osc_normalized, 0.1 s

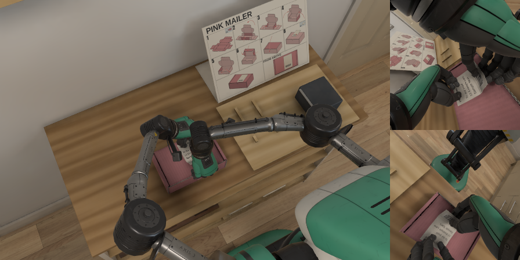R 468 133 895, 51 6 -86, -85 -10 -51, 0, tips 16 40 124, 21 54 125, 4 53 125, -13 50 121, -28 61 109. L 545 138 885, 1 1 -100, -4 100 1, 12, tips 15 -33 124, 21 -60 125, 4 -60 125, -13 -61 121, -27 -63 109. Base. Camera 90 361 2004, 39 -21 -90, -45 -89 1

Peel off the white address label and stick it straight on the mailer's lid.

[0.005, 0.000, -0.004, 0.029, 0.112, 0.019, 1.00, 0.000, 0.000, 0.000, 0.000, 0.000, 0.000, 0.000, 0.000, 0.000, 0.000, 0.000, 0.000, 0.000, 0.000, 0.000, 0.000, 0.000, 0.000, 0.000, 0.000, 0.000, 0.74, 0.000, 0.000, 0.000, 0.000, 0.000, 0.000, 0.000, 0.000, 0.000, 0.000, 0.000, 0.000, 0.000, 0.000, 0.000, 0.000, 0.000, 0.000]
